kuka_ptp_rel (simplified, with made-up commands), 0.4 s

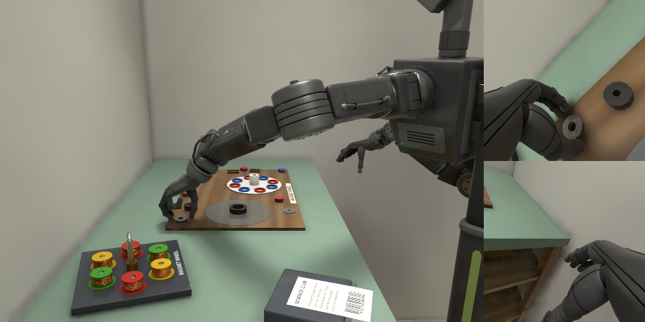R joints -10 12 -7 135 12 -71 23, 431 -146 13, 20 29 -93, 98 -5 20, 81, tips 13 -10 103, 18 89 104, 3 90 105, -11 90 102, -24 88 86. L joints 75 97 -98 104 47 -49 75, 409 573 28, 0 0 -100, -70 -71 0, 40, tips 13 -13 104, 20 -65 105, 5 -65 105, -9 -34 55, -18 -33 50. Torso joints 715. Base. Camera -411 1044 430, 75 -61 -27, -63 -77 -1

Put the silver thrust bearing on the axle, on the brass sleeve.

R: PTP_REL {A1 0.05, A2 -0.03, A3 -0.05, A4 -0.04, A5 -0.05, A6 -0.03, A7 0.01}
L: PTP_REL {A1 -0.82, A2 -0.69, A3 -0.76, A4 -0.80, A5 -1.03, A6 1.22, A7 1.33}
L: GRIP(40.1)
